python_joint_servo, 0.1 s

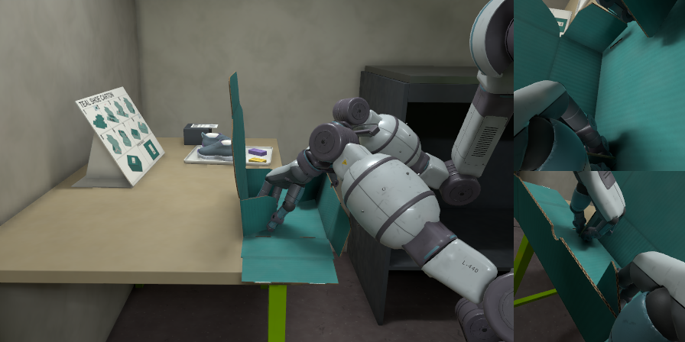R joints 26 21 0 130 41 -86 -17, 557 -190 814, 8 6 -100, 78 61 10, 104, tips 21 -4 154, 30 121 154, 6 120 154. L joints 48 19 -34 117 13 -78 -17, 681 28 806, 36 26 -90, -62 78 -3, 0, tips 22 -46 153, 31 -62 153, 7 -66 154. Torso joints 434. Base. Camera 636 969 1217, 7 -95 -29, -100 -8 1
right.servo_j([0.462, 0.372, -0.001, 2.273, 0.713, -1.493, -0.296])
right.gripper.move(0.104)
right.move_thumb(0.021, -0.004, 0.154)
right.move_index(0.030, 0.121, 0.154)
right.move_middle(0.006, 0.120, 0.154)
left.servo_j([0.830, 0.330, -0.601, 2.045, 0.234, -1.362, -0.293])
left.gripper.move(0.000)
left.move_thumb(0.022, -0.046, 0.153)
left.move_index(0.031, -0.062, 0.153)
left.move_middle(0.007, -0.066, 0.154)
torso.move(0.434)
base.move(0.000, 0.000, 0.000)

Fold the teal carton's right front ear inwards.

right.servo_j([0.498, 0.378, 0.015, 2.230, 0.784, -1.477, -0.347])
right.move_thumb(0.022, -0.004, 0.154)
right.move_index(0.030, 0.120, 0.155)
right.move_middle(0.006, 0.121, 0.154)
left.servo_j([0.821, 0.334, -0.612, 2.023, 0.233, -1.344, -0.302])
left.move_thumb(0.027, -0.082, 0.136)
left.move_index(0.028, -0.044, 0.144)
left.move_middle(0.007, -0.054, 0.147)
torso.move(0.433)
